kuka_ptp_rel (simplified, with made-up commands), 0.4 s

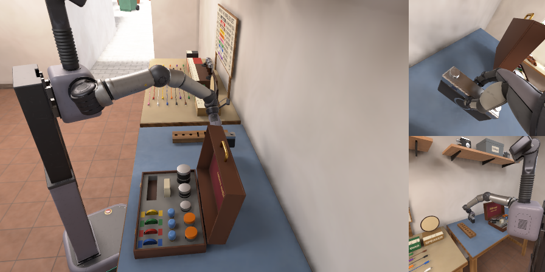R joints 106 4 4 51 131 70 -31, 608 -297 105, 26 -16 -95, -53 -85 0, 30, tips 12 17 104, 20 60 105, 5 60 105, -8 36 47. Torso joints 832. Base. Camera -44 -1129 803, 46 69 -56, 85 -53 4

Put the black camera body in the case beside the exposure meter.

PTP_REL {A1 9.25, A2 -3.08, A3 -1.03, A4 16.04, A5 8.06, A6 1.66, A7 17.79}
GRIP(15.5)
